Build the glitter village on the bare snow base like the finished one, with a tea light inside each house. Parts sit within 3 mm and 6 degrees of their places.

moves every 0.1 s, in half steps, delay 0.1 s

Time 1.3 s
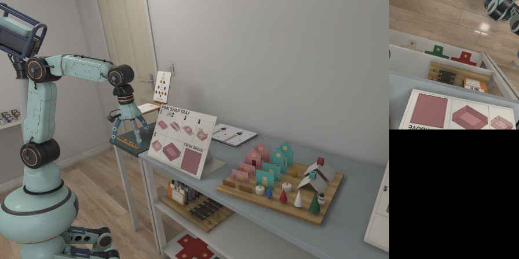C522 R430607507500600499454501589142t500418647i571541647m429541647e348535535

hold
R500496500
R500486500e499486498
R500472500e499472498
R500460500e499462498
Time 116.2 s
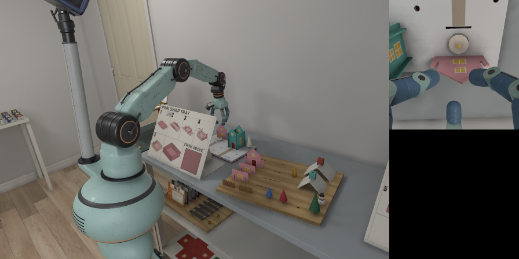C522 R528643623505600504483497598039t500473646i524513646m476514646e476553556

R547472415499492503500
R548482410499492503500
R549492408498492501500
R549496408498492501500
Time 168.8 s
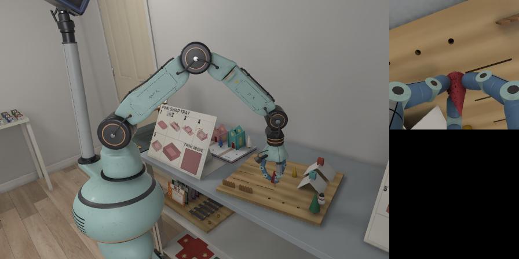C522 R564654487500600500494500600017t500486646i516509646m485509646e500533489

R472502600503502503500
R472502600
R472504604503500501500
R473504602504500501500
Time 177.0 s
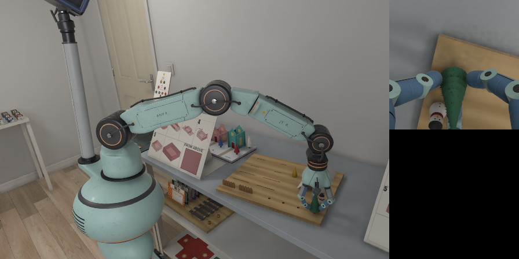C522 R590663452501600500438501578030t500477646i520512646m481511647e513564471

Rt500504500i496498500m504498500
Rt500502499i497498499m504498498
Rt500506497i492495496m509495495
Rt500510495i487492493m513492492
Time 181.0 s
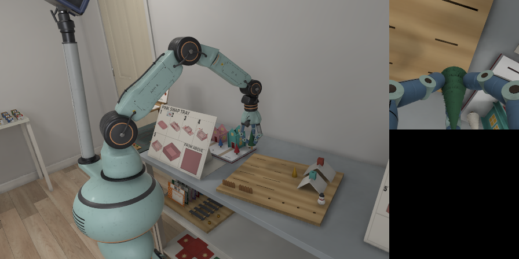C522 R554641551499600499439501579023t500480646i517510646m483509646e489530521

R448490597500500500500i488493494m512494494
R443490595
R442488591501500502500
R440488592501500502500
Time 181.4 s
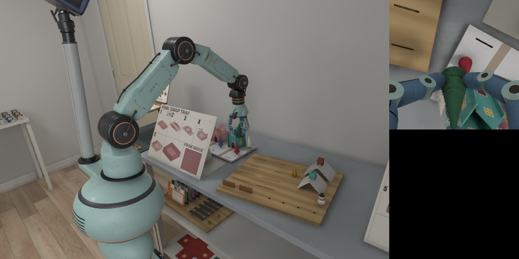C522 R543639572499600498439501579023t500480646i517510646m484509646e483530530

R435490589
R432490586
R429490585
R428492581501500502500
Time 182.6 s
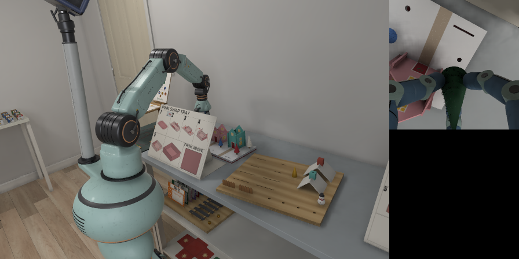C522 R501648622498600498439501579023t500480646i517510646m484509646e466543557

R497550503
R498524501
hold
hold
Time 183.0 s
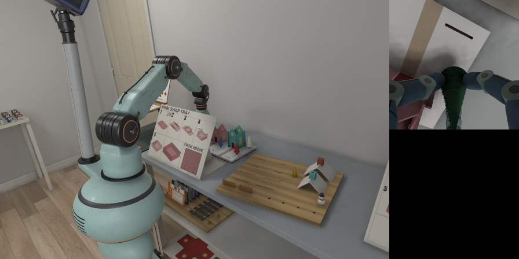C522 R500659624498600498439500579023t500480646i517510646m484509646e467550560

hold
R500504500497500499500
R500506500
R500508500499500498500
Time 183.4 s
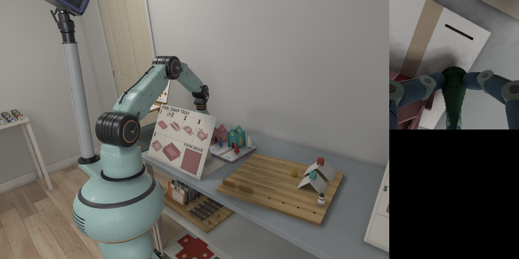C522 R500660623498600497439501579023t500480646i517510646m484509646e467550561

R500508500
R500512500
R500512500
R500508500
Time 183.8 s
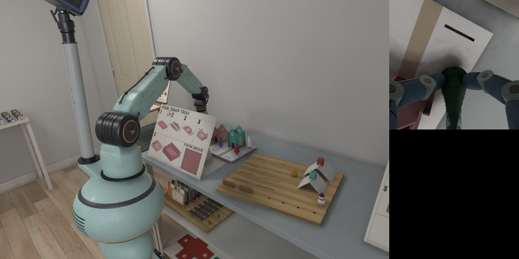C522 R500662624499600497439502579023t500480646i517510646m484509646e467552561

R500506500
hold
hold
hold
Rt500505498i494496497m506497498
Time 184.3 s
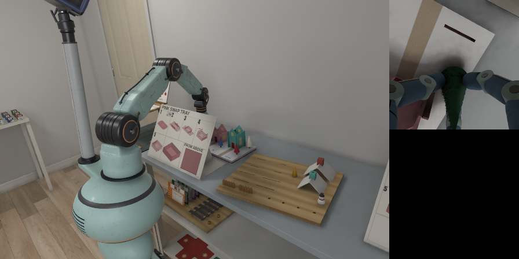C522 R500663624499600497439502579023t500480646i517510646m484509646e467553562

R500502500t500501500i499500500m501500500
Rt500498500i502501500m498501500
Rt500496500i503502500m497502500
Rt500489500i509505500m490506500
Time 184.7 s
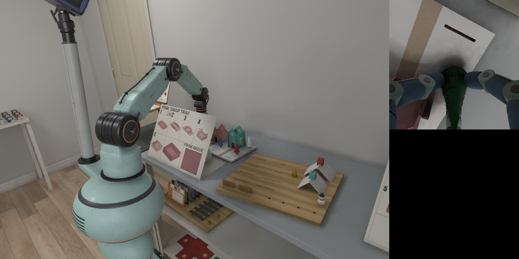C522 R500663624499600497439502579027t500478646i519511646m482510646e467553562

R500498500t500489500i510506500m489506500
R500486500t500493500i507504500m492505500
R502470499
R503450497m499501500
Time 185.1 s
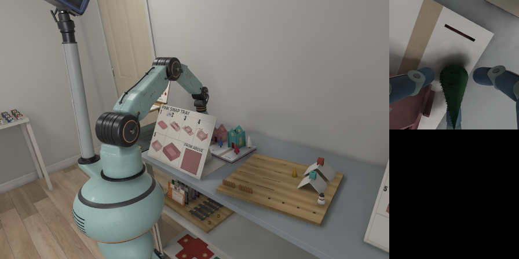C522 R500661624499600497439502579049t500467646i528516646m472516647e467552561

R508434493
R519420481501502497500
R535416467
R553426451503504497500
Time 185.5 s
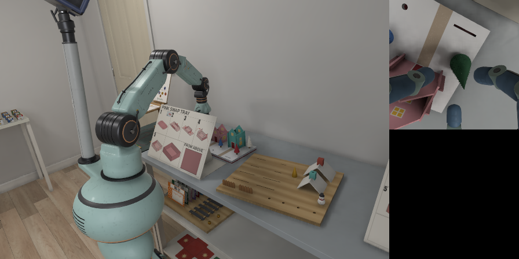C522 R503646621500600498440502580050t500467646i528517646m471516647e466543557

R568448439504504494500
R576470432504504494500
R580486429506504494500
R579498427506504494500
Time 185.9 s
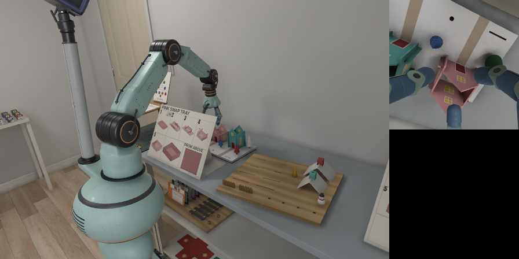C522 R518636607504600502442501582050t500467646i528517646m471516647e469533547

R581502427506504492500
R579506427506506492500
R581506427506506494500
R579504427506504494500
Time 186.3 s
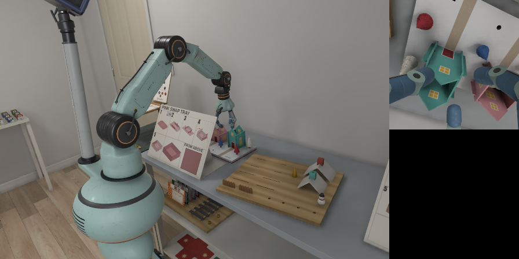C522 R535637591509599507445499584050t500467646i528517646m471516647e476529537

R579506427506504492500
R581506427506506492500
R579506427506504494500
R579504427506504494500
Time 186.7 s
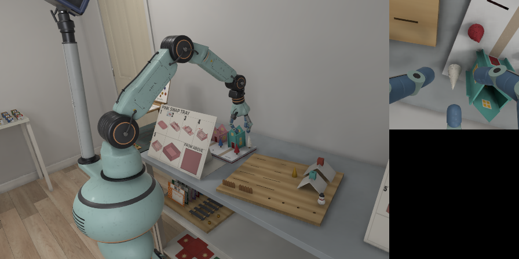C522 R553638575514598511448498585050t500467646i528517646m471516647e483529529

R581506427506506494500
R581506427506506494500
R579506427506504494500
R579504427506504492500
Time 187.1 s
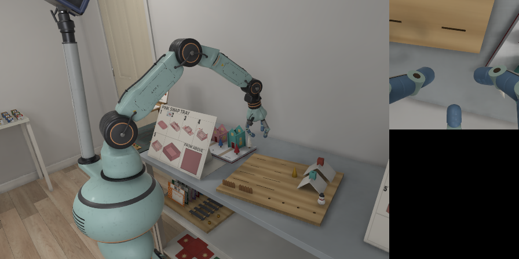C522 R570639559518597516451495587050t500467646i528517646m471516647e491532521

R577506428506504492500
R581506427508504493500
R579506427508504493500
R581506427508506493500
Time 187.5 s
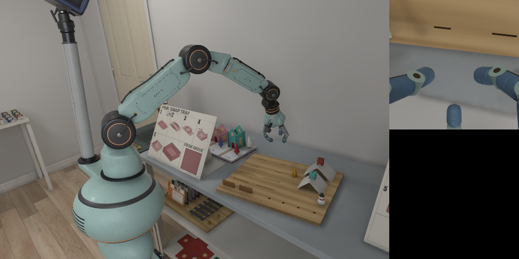C522 R588640543523595520453493588050t500467646i528517646m471516647e499538512

R579506427506506494500
R579506427506504494500
R579508427508504493500
R578510430508504493500
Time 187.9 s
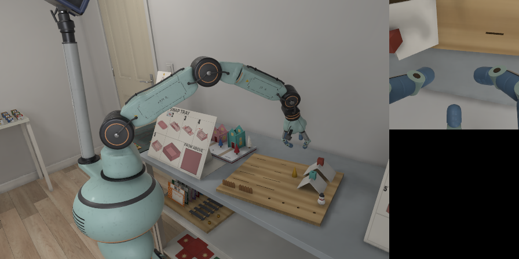C522 R605642527528593524456490589050t500467646i528517646m471516647e507548503

R575512433506504494500
R558516447504504494500
R540518463505504496500
R521512482
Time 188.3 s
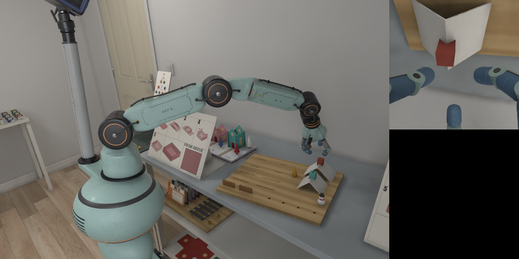C522 R619645514532591527458488590050t500467646i528517646m471516647e515565494

hold
hold
hold
R500520500t500505500i496498500m505497500
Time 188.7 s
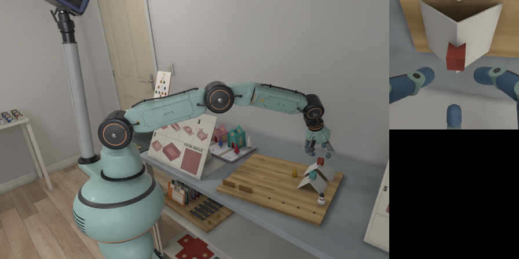C522 R621646513533590528458487590050t500467646i528517646m471516647e516570492

R500538500t500511500i491494500m510494500
R500542500t500511500i491494500m510494500
R500532500m504498500
R500516500t500504499i495498499m505497498
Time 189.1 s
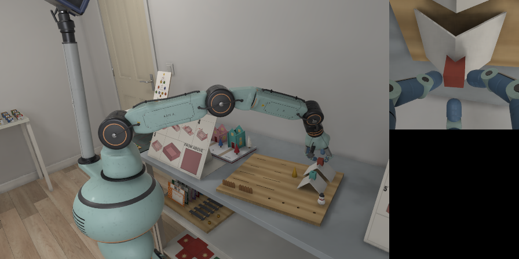C522 R621652513533590528458487590030t500478646i521511646m480511647e517573492

R500506500t500503500i497499500m503498500
Rt500503499i496498499m505497498
Rt500507497i491494496m509495496
Rt500511495i486490492m514492492
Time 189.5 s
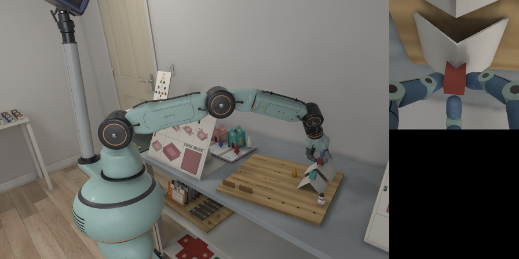C522 R621654513533590528458487590022t500481646i517511646m485509645e517575492

hold
Rt500511495i487489492m508496496
R501498502t500507497i492492496m502499499
R501490502i493491496
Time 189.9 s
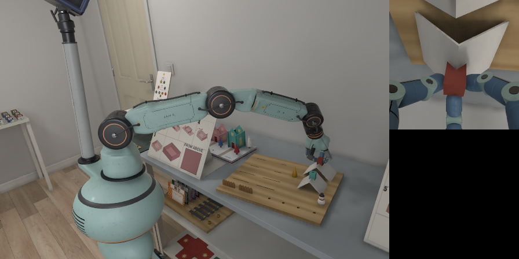C522 R621654513533590528458487590016t500482645i515511645m490506643e517575492

R500482500m503499499
R499474498
R500472500
R500480500
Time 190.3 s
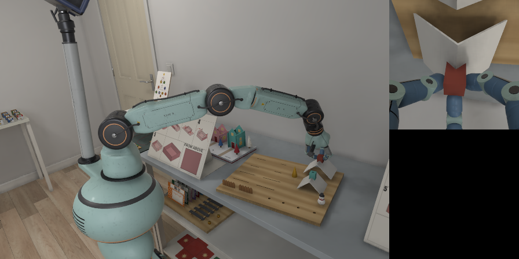C522 R621649513533590528458487590017t500482645i516511646m490506643e516572492

hold
Ri492490495
hold
R499496503
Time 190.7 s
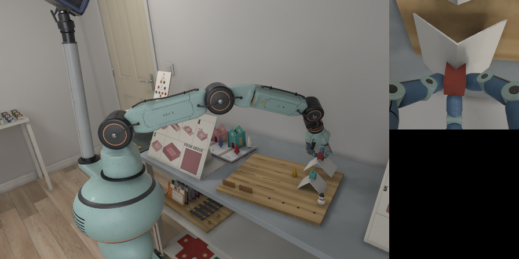C522 R621648513533590528458487590017t500482645i516510646m490506643e516571492

R494478506
R486456515
R468446536500502500500t500508497i493489495m502498499
R449448557
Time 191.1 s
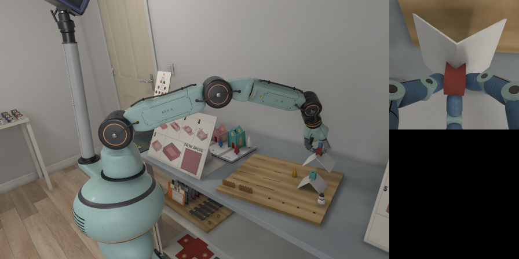C522 R619642515533590528459487590017t500482646i516510646m490506643e515565493

R438456572499502503500i492489495m503498499
R433468577499502503500t500510496i490489494m505497498
R431478578499504503500t500512495i488488493m506496497
R429480579i487487491m506496496
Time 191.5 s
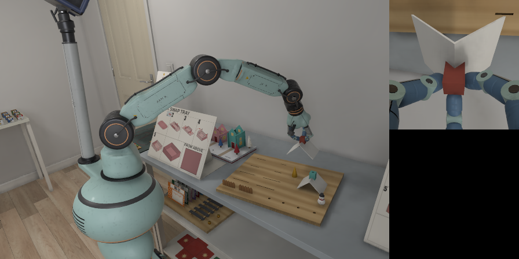C522 R606633531533590527461487591016t500481646i517509646m491505643e507546501

R431482578501502502500t500510496i490488493m503498498
R431482578501504502500t500509496i491489494m501499499
R431484578i492490495m500499500
R431484578499502503500m500499500
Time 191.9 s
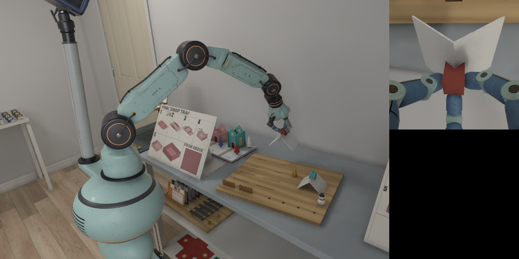C522 R590630548533591526463487592017t500481646i517509646m491506643e497534510

R430484580499502503500
R431484578499504503500
R431484578
R431484578501502502500
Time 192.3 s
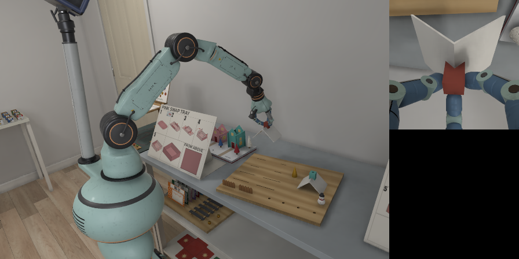C522 R575626565533591524466487593017t500481646i517509646m490506643e487527517

R430484580501504502500i491489494m502499499
R430484580
R431484578500502500500
R431484578501504502500t500510495i490489493m502498498
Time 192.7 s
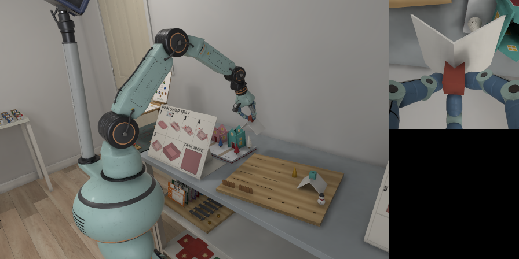C522 R560623582533591524468487594017t500481646i517509646m490506643e479522524

R430484580499504503500t500511495
R430484580i489488493m503498498
R430486580501502502500m502498499
R431492578501504502500
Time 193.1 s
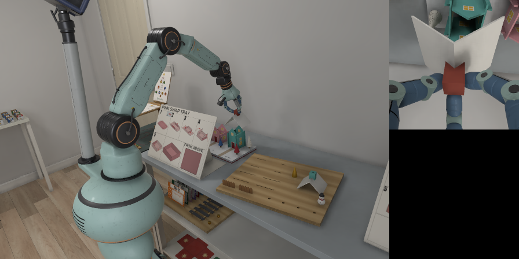C522 R545619600533592523470487595017t500481646i517509646m491506643e471521531

R429502579
R431516578500502500500
R441538568501502502500
R449558557501502502500
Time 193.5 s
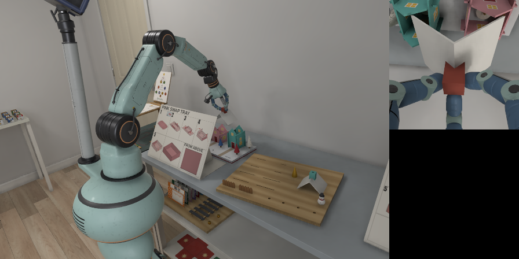C522 R531621617533592522473487595017t500481646i517509646m490506643e465523539

R466576537
R480582523
R491568510
R496546501
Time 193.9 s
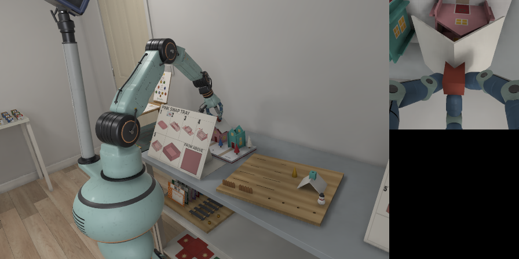C522 R524637624533592521473487596017t500481646i517509646m490506643e465531548

R499522498
R502506499500502500500
hold
Rt501511495m501498499
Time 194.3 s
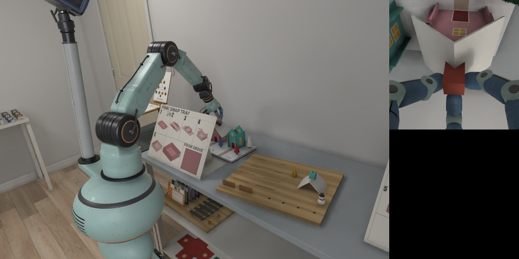C522 R524642624533592521474487596017t500481646i517509646m490506643e466534550

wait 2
R500500500500502500500
R500500500500504500500
R500500500500504500500
R500502500500506500500
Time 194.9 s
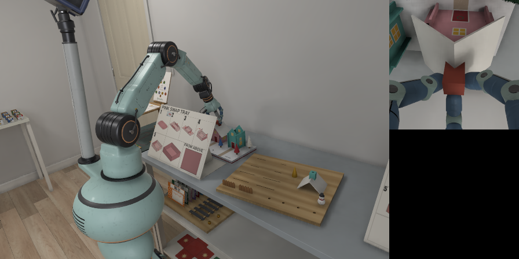C522 R524642624533592521475487596017t500481646i517509646m490505643e466534550

R500502500500506500500
R500502500501506502500
R500504500
R500508500
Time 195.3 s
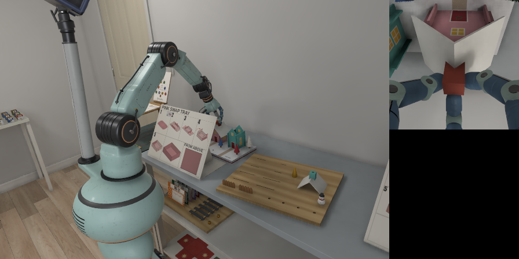C522 R524642624534592520479487597017t500481646i517509646m490505643e466535551

hold
R500504500
hold
hold
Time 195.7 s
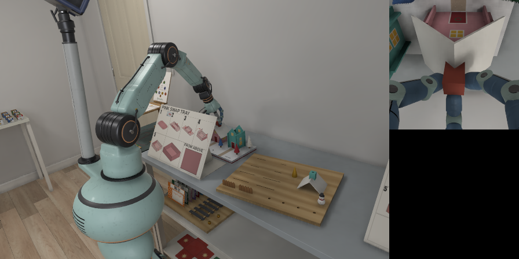C522 R524643624533592520480487597017t500481646i517509646m490505643e466536551

hold
Rt501506498i494494497m500499500
Rt500501500i499500500m501500500
R500502500t500498500i502501500m498501500
Rt500496500i504501500m496502500
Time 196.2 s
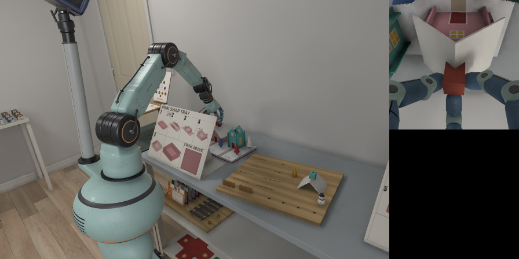C522 R524643624533592520480487597018t500481646i517510646m490506643e466536551

Rt500489500i510505500m487507501
R500498500t500487500i512507500m485509502
R500486500t500491500i507505500m487507502
R499472498t500497500i503502500m492505502
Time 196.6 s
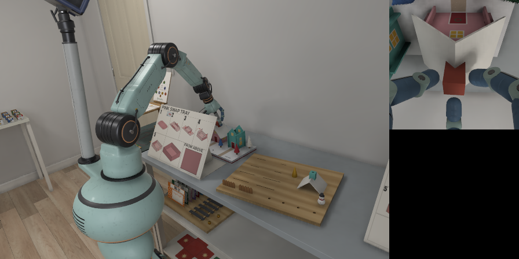C522 R524643624533592520480487597039t500470646i526515646m480512644e466536551

R506460492
R514456478500498500500
R530460456499498503500
R543468433497498503500
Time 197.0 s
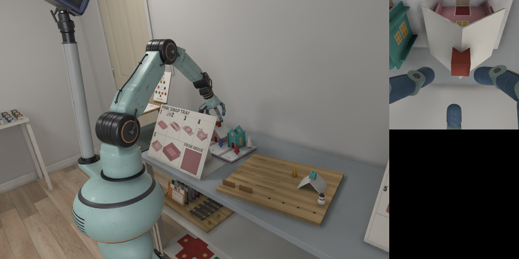C522 R525636622533592520479487597049t500467646i529517646m472516646e466531548

R551484420495496504500
R557496411496496506500
R557504411496496506500
R559510411495496504500
